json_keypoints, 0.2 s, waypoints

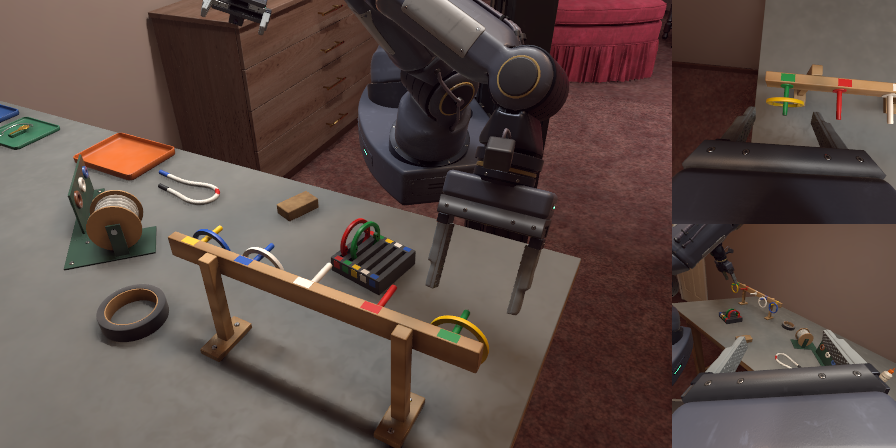R 430 -75 273, 12 99 -11, 93 -8 36, 110. L 149 695 164, 32 42 -85, 80 -60 0, 81. Camera 322 1131 580, -5 -81 -58, -99 10 -6
{"right": {"points": [414.9, -193.6, 285.7, 369.3, -70.2, 249.0, 490.0, -80.1, 296.3]}, "left": {"points": [110.8, 644.4, 266.4, 189.2, 664.6, 164.5, 108.5, 724.9, 164.2]}}

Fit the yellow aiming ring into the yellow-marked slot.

{"right": {"points": [414.8, -193.5, 285.5, 369.3, -70.1, 249.0, 489.9, -80.1, 296.3]}, "left": {"points": [111.1, 643.8, 267.6, 189.5, 663.9, 165.6, 108.8, 724.3, 165.3]}}
